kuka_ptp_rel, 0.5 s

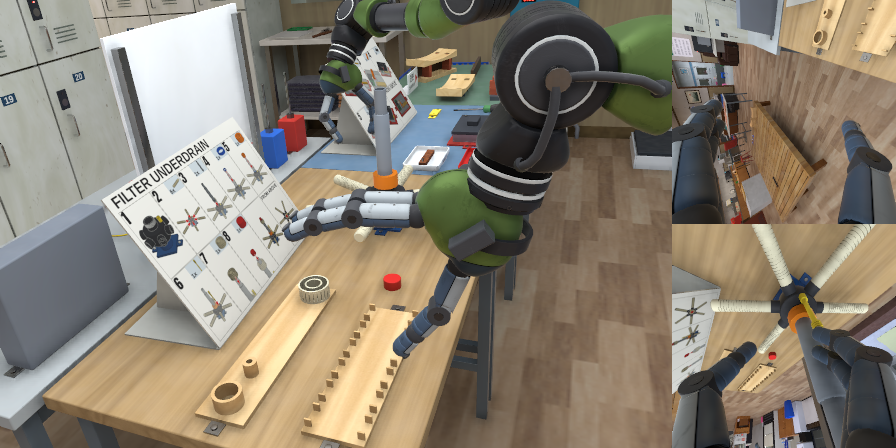R joints 42 33 53 39 -92 114, 508 -517 211, -25 25 -94, -85 -51 9, 61, tips 0 -40 146, 12 38 147, -12 38 147. L joints 1 -40 141 0 -84 -1, 356 223 316, 83 1 -56, -56 0 -83, 126, tips 0 75 145, 12 -74 147, -12 -74 147. Torso joints 824. Base. Camera 257 630 590, 24 -86 -45, -97 -22 -10

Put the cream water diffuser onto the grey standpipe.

R: PTP_REL {A1 -11.07, A2 -5.63, A3 -0.14, A4 3.24, A5 6.25, A6 5.70}
R: GRIP(62.9)
L: PTP_REL {A1 -0.11, A2 -0.21, A3 0.12, A4 -0.04, A5 0.14, A6 0.10}
